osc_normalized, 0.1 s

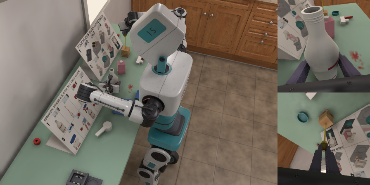R 479 -477 205, 38 -38 -85, 70 71 0, 11. L 421 -139 52, 20 -81 -56, -97 -24 0, 73. Base. Camera -166 994 1457, 22 -61 -76, -93 -37 3

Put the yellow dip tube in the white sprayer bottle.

[0.001, 0.000, 0.062, 0.000, 0.000, 0.000, 1.00, 0.000, -0.006, -0.001, 0.000, 0.000, 0.000, 0.02, 0.000, 0.000, 0.000]
